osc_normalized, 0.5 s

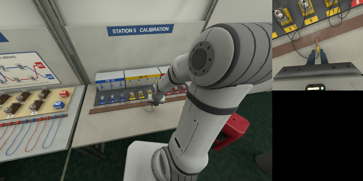R 425 55 46, 18 0 -98, 1 -100 0, 17. Base. Head 5 46. Camera 3 157 637, 69 6 -72, 9 -100 0

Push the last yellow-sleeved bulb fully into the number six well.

[0.004, 0.003, -0.171, 0.009, -0.098, 0.017, 0.70, 0.000, 0.000, 0.000, 0.000, 0.000]
